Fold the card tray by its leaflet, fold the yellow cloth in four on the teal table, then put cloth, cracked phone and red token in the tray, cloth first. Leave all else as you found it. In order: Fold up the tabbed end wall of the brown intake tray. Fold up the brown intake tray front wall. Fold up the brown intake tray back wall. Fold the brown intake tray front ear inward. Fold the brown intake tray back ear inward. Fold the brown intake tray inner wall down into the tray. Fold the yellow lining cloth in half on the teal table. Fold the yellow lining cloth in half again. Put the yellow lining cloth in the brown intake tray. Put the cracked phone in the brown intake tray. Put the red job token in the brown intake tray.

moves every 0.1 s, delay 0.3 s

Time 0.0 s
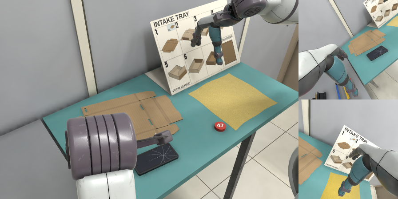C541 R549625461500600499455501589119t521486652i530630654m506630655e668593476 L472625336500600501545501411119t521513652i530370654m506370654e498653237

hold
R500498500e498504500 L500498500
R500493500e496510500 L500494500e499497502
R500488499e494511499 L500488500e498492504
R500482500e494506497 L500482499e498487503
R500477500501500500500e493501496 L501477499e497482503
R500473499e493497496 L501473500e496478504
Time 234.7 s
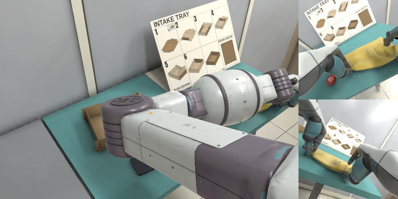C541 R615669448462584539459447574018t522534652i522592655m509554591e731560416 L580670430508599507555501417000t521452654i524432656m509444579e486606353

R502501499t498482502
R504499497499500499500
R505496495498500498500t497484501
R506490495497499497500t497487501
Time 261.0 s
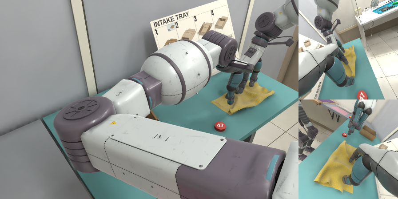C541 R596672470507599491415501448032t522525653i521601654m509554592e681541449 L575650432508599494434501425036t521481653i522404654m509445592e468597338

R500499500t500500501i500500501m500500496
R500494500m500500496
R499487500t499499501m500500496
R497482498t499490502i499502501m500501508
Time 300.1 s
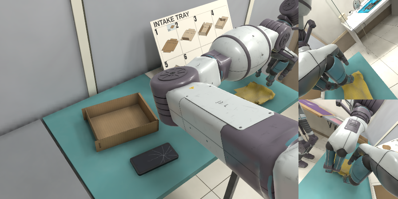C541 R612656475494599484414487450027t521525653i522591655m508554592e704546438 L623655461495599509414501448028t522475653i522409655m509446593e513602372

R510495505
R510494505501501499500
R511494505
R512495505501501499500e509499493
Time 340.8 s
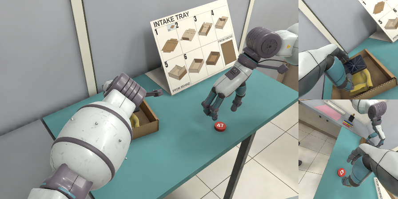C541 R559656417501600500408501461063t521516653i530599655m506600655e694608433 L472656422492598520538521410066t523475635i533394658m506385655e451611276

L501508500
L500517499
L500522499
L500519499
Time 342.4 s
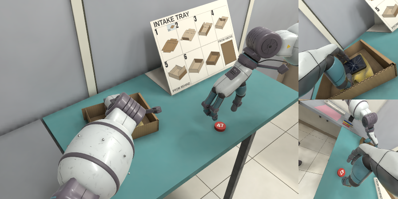C541 R559656417501600500408501461063t521516653i530599655m506600655e694608433 L472670423491598520538522410066t523475635i533394658m506385655e454617275

Lt500500504i501499499
Lt500502505i503501500
Lt499504506
Lt499504506i500502501
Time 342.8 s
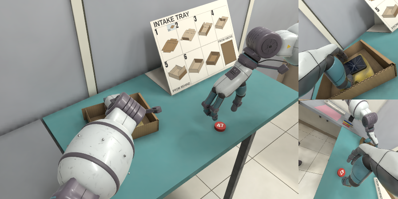C541 R559656417501600500408501461063t521516653i530599655m506600655e694608433 L472670422492598520538522410077t523477641i528378654m505381655e454617275

Lt499505505
L499506500t500506505i500501500
Lt500506505
Lt500506505
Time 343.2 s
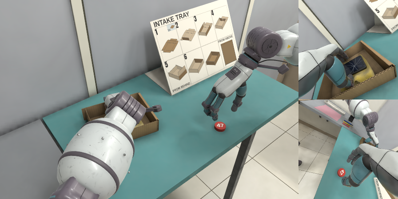C541 R559656416501600500408500461063t521516653i530599655m506600655e694608433 L472669422492598520538522410074t523474647i530380655m505381655e453616275

Lt499509505
Lt499516503
Lt498526502
Lt498528501
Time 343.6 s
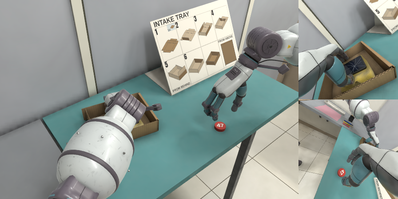C541 R559656416501600500408500461063t521516653i530599655m506600655e694608433 L472668422492598520538521410072t523473651i530381655m505381655e453616275

R498505500 L499507498t498528500
R498514499500499500500 L500500497t497525500
R498520498500499501500 L500485497t498516500
R498521498 L500467499t499504500
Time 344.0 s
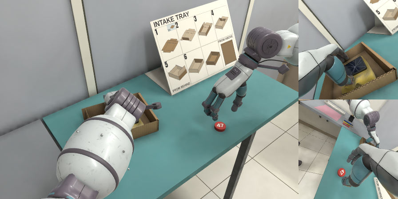C541 R559656417500600500408500461063t521516653i530599655m506600655e694608433 L472667423492598520538521410077t522478653i530381655m505381655e453615276

R499520498500499501500 L499454494501498500500t500496500e490479497
R500518499 L498456483499497499500t500496500
R500517500 L496467471497495499500
R500516500 L494481460496493498500t500499500
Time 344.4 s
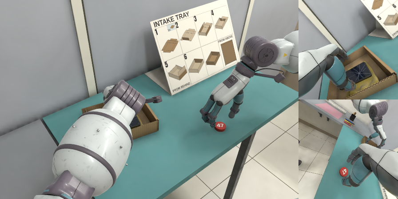C541 R558665416500600500408500460063t521516653i530599655m506600655e694611432 L472658422492598520538522410095t520496653i530381655m505381655e452613275

R500512499 L493490454496491498500
R500506499 L492492451496491498500
L493492451495491497500e497482464
Ri500501500m500501500 L493493452495491497500e498480464
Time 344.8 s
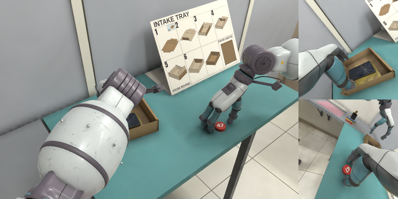C541 R558671416499600499409499460062t521516653i530598654m506599654e694614430 L470646408492598516546518413092t520493653i530381655m505381654e448605267

Rt500501500i500502500 L492493452495491497500e500480463
L492493452495491497500e502480462
L492493451496491497500
Ri500502501 L493492452496491497500
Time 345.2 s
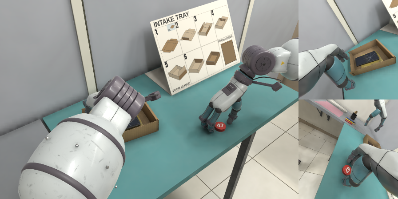C541 R558671416498600499408498460062t521516653i530598654m506599654e694614430 L466642387493599510558512419092t520493653i530381655m505381655e447598251

L492492451496490496500
L492493452496491496500
L493494462496493497500
Ri500503500 L497498481
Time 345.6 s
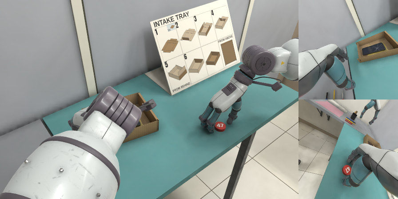C541 R558671416498600499408498460062t521516653i530598654m506599654e694614430 L463639366497600504568505427092t520493653i530381655m505381654e448590234

hold
hold
Rt501501501i500503501 L499500501
hold
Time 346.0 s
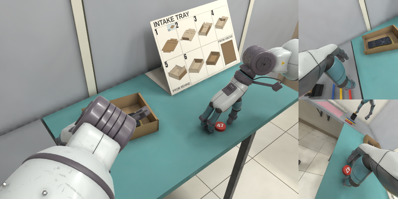C541 R558671416498600499408498460062t521517653i529598655m506599654e694614430 L461637353500600501574501433092t520493653i530381655m505381655e451581221

Ri500504501
Rt501501500 L499500500
hold
hold
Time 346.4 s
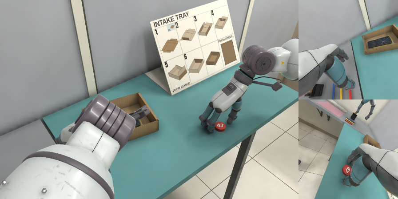C541 R558671416498600499409498460062t521517654i530598655m506599654e694614430 L461637353500600500574500433092t520493653i530381655m505381654e451581222

Ri501505500 L499501501
hold
Rt501502500i500499500m500498500
R500505499500500500500t500505500i500495500m500495500
R500504499
R501504500i500495500m500495500
Ri500494500m500495500
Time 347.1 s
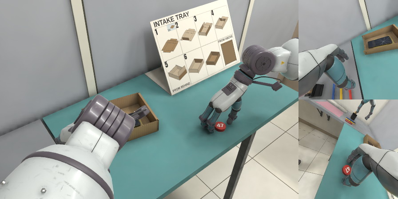C541 R558671416498600499409498460061t521517654i530598655m506599654e694614430 L460637353500600500574500433092t520493653i530381655m505381654e451581222

Rt500505500m500495500
Rt500505500i500494500m500495500
Rt500505499i500493499m500495500
Rt500506499i500493499m500495500
